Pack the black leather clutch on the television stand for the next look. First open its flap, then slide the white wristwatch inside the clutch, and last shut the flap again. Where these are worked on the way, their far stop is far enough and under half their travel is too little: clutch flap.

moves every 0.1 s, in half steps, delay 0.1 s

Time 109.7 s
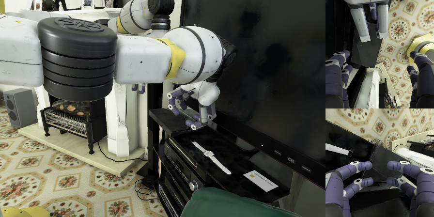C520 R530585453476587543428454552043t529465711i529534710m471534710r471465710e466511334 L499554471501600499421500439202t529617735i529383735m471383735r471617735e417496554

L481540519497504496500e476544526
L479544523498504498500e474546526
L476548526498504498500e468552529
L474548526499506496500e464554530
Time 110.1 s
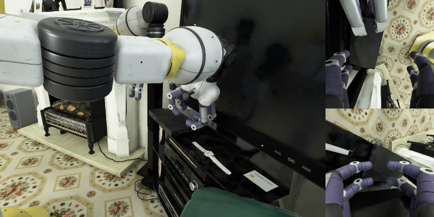C520 R530585452476587543428454552043t529465711i529534710m471534710r471465710e466511333 L495562476504600498419502442202t529617735i529383735m471383735r471617735e412505559

L472548528499506494500e460554530
L468550531499504494500e456554531
L467548533499504496500e452554531
L465548534501504496500e452550529
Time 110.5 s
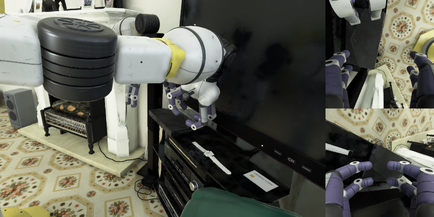C520 R530585453476587543428454552043t529465711i529534710m471534710r471465710e466511333 L490572482508600497417505445202t529617735i529383735m471383735r471617735e403517566

L463546536501504494500e446550530
L463542534501504494500e444548531
L461540536503504493500e444544529
L459538536505504493500e443538527
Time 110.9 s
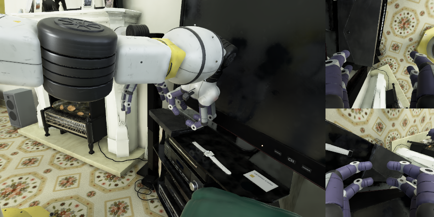C520 R530585452476587543428454552043t529465711i529534710m471534710r471465710e466511333 L482582490513599497415510448202t529617735i529383735m471383735r471617735e391528574

L459532535503504493500e441534525
L459528535503502495500e443532523
L461526534505502495500e446528520
L464522530505504495500e450522520
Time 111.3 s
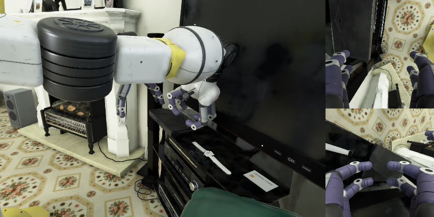C520 R530584453476587543428454552043t529465711i529534710m471534710r471465710e466511333 L473589498519598500415516450202t529617735i529383735m471383735r471617735e377536580

L464520528505504495500e452518517
L466516527505502495500e454516515
L467512525505502495500e458512514
L471510523506502497500e465510511
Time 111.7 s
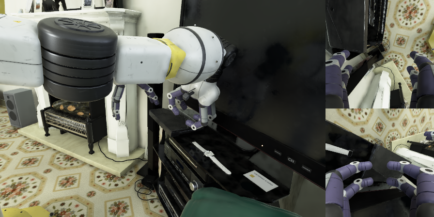C520 R530585452476587543428454552043t529465711i529534710m471534710r471465710e466511333 L466594504524597503414523454202t529617735i529383735m471383735r471617735e366540584

L475510520506502497500e469508509
L478506515504502497500e473506508
L482504513504502497500e477504508
L485504508e484504504
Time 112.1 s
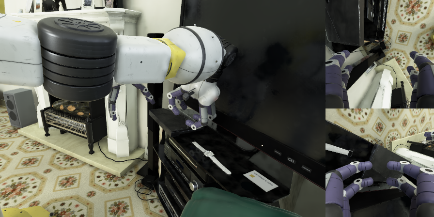C520 R530584452476587543428454552043t529465711i529534710m471534710r471465710e466511334 L460595509528596506415527456202t529617735i529383735m471383735r471617735e358541587

L489502508502500500500e490502501
L495500505502500500500
L498500502
hold
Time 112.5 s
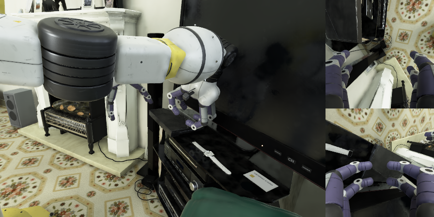C520 R530585452475587543428454552043t529465711i529534710m471534710r471465710e466511334 L458596510529595507415529457202t529617735i529383735m471383735r471617735e354542588

hold
hold
R507524507500506500500 L501530494
R514546512502512502500 L502558490500502502500
R514550512502512500500 L504560487
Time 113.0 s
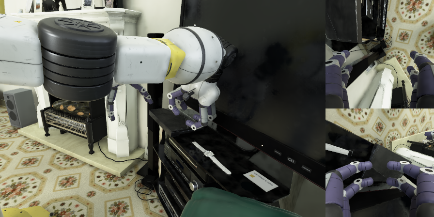C520 R530586453476587543428454553043t529465711i529534710m471534710r471465710e466511334 L458597510529595507415529457202t529617735i529383735m471383735r471617735e354543588

R511536508504508497500 L506538487
R505522505503506495500 L504518483
R503522506 L506512485500500498500
R499514506502506498500 L504504487
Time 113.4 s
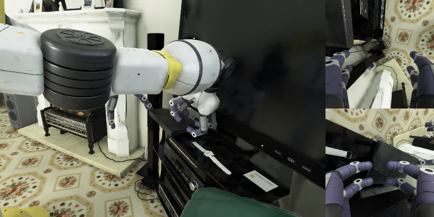C520 R533595455479586546432453556043t529465711i529534710m471534710r471465710e465516335 L459607507528596507414528458202t529617735i529383735m471383735r471617735e355547585

R495508509500510500500i500501500m500501500r500498501 L504500489
R497510509496514503500 L506500487
R497510509497516505500r500497502 L508500489500502500500
R490510501497516507500 L509502491500508500500
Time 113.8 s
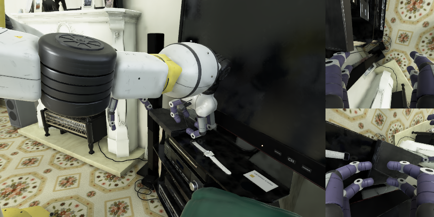C520 R533596456483587547436454562045t530465710i529535710m471535710r471467709e465517332 L460608505529596507415529457202t529617735i529384735m471383735r471617735e357548584

R485510494499518506500r500495503 L511500492500514500500
R482510489499520506500r500494503 L514500496500518502500
R479510483501522508500r500494503 L518500495500522502500i500498499
R477510481501522510500t500505501r500493504 L519500495500524502500
